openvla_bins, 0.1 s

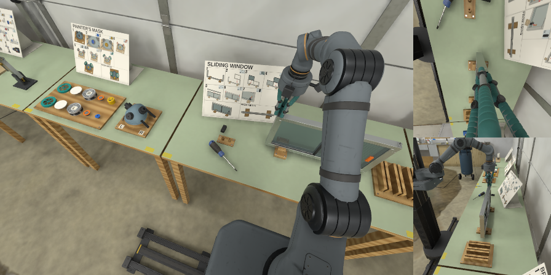R 310 -105 843, 0 57 82, -45 -74 51, 14. Base. Camera 880, 0 -57 -82

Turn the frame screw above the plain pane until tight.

128 128 128 128 148 157 0 128 128 128
